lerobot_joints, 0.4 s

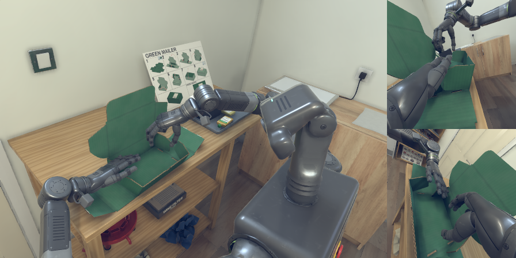R joints 103 43 -78 108 83 -55 16, 525 -52 973, 15 15 -98, 59 78 21, 57, tips 15 10 124, 24 82 125, 6 83 125, -10 40 66, -21 39 60. L joints 66 42 -48 81 128 -72 -49, 513 114 882, -24 -56 -79, -25 82 -51, 30, tips 56 -104 74, 26 -143 97, 5 -153 103, -17 -145 97, -41 -128 78. Torso joints 181. Base. Camera 10 451 1531, 50 -66 -56, -75 -65 9
{"right_j1.pos": 103.2, "right_j2.pos": 43.2, "right_j3.pos": -78.1, "right_j4.pos": 108.4, "right_j5.pos": 83.4, "right_j6.pos": -55.3, "right_j7.pos": 15.9, "right_grip.pos": 60, "right_thumb_x.pos": 15.1, "right_thumb_y.pos": 10.5, "right_thumb_z.pos": 124.4, "right_index_x.pos": 23.8, "right_index_y.pos": 82.4, "right_index_z.pos": 125.0, "right_middle_x.pos": 6.4, "right_middle_y.pos": 83.0, "right_middle_z.pos": 125.4, "right_ring_x.pos": -9.5, "right_ring_y.pos": 39.9, "right_ring_z.pos": 65.7, "right_little_x.pos": -20.8, "right_little_y.pos": 39.5, "right_little_z.pos": 59.6, "left_j1.pos": 65.8, "left_j2.pos": 42.1, "left_j3.pos": -48.3, "left_j4.pos": 81.4, "left_j5.pos": 127.9, "left_j6.pos": -71.7, "left_j7.pos": -48.6, "left_grip.pos": 31, "left_thumb_x.pos": 55.9, "left_thumb_y.pos": -103.5, "left_thumb_z.pos": 74.2, "left_index_x.pos": 26.4, "left_index_y.pos": -143.1, "left_index_z.pos": 96.7, "left_middle_x.pos": 4.6, "left_middle_y.pos": -153.0, "left_middle_z.pos": 102.6, "left_ring_x.pos": -17.4, "left_ring_y.pos": -144.9, "left_ring_z.pos": 97.2, "left_little_x.pos": -41.2, "left_little_y.pos": -128.0, "left_little_z.pos": 78.0, "t1.pos": 181.5, "forward.pos": 0.0, "left.pos": 0.0, "turn_left.pos": 0.0}

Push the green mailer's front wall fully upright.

{"right_j1.pos": 104.0, "right_j2.pos": 42.5, "right_j3.pos": -79.4, "right_j4.pos": 121.5, "right_j5.pos": 58.6, "right_j6.pos": -61.5, "right_j7.pos": 49.3, "right_grip.pos": 60, "right_thumb_x.pos": 15.2, "right_thumb_y.pos": 10.4, "right_thumb_z.pos": 124.3, "right_index_x.pos": 23.8, "right_index_y.pos": 82.5, "right_index_z.pos": 125.0, "right_middle_x.pos": 6.4, "right_middle_y.pos": 83.2, "right_middle_z.pos": 125.4, "right_ring_x.pos": -9.6, "right_ring_y.pos": 39.9, "right_ring_z.pos": 65.7, "right_little_x.pos": -21.4, "right_little_y.pos": 39.5, "right_little_z.pos": 58.9, "left_j1.pos": 65.9, "left_j2.pos": 41.6, "left_j3.pos": -49.1, "left_j4.pos": 80.5, "left_j5.pos": 127.8, "left_j6.pos": -72.5, "left_j7.pos": -47.6, "left_grip.pos": 31, "left_thumb_x.pos": 55.9, "left_thumb_y.pos": -103.5, "left_thumb_z.pos": 74.2, "left_index_x.pos": 26.4, "left_index_y.pos": -143.2, "left_index_z.pos": 96.6, "left_middle_x.pos": 4.7, "left_middle_y.pos": -153.1, "left_middle_z.pos": 102.4, "left_ring_x.pos": -17.3, "left_ring_y.pos": -144.4, "left_ring_z.pos": 97.1, "left_little_x.pos": -43.2, "left_little_y.pos": -126.0, "left_little_z.pos": 79.0, "t1.pos": 181.1, "forward.pos": 0.0, "left.pos": 0.0, "turn_left.pos": 0.0}
